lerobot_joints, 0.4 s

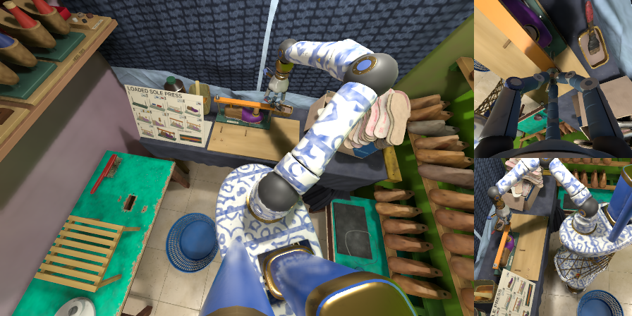R joints 62 53 60 93 130 -65 -73, 524 -201 948, 0 0 -100, -9 -100 0, 12, tips 0 -15 147, 12 8 146, -12 7 145. Torso joints 570. Base. Head -15 66. Camera -3 136 1571, 39 -10 -91, -26 -97 0
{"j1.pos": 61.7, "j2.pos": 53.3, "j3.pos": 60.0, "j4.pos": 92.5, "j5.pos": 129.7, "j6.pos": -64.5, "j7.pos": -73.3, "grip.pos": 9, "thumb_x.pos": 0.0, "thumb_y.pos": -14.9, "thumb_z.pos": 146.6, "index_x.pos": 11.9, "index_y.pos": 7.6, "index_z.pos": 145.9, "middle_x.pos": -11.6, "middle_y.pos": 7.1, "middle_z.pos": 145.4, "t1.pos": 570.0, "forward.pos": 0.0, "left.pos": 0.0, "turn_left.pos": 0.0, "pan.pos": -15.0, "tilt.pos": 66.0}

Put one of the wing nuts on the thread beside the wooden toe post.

{"j1.pos": 61.3, "j2.pos": 54.2, "j3.pos": 59.2, "j4.pos": 92.9, "j5.pos": 128.8, "j6.pos": -63.4, "j7.pos": -72.8, "grip.pos": 0, "thumb_x.pos": -1.0, "thumb_y.pos": -5.9, "thumb_z.pos": 141.6, "index_x.pos": 6.3, "index_y.pos": 1.8, "index_z.pos": 142.2, "middle_x.pos": -6.6, "middle_y.pos": 2.1, "middle_z.pos": 142.4, "t1.pos": 570.0, "forward.pos": -0.1, "left.pos": 0.0, "turn_left.pos": 0.0, "pan.pos": -15.0, "tilt.pos": 66.0}
